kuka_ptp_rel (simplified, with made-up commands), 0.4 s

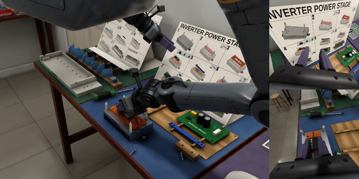R joints 26 23 -93 95 -7 -21 -151, 245 139 74, 13 77 -63, 99 -16 0, 27. L joints 77 53 -119 101 -1 -9 -102, 549 170 207, 54 -54 -65, -71 -70 0, 34. Torso joints 594. Base. Camera -281 -431 601, 62 60 -51, 70 -72 -1

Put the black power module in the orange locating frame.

R: PTP_REL {A1 -0.47, A2 -0.43, A3 -0.36, A4 -1.62, A5 0.90, A6 1.24, A7 -0.78}
R: GRIP(22.8)
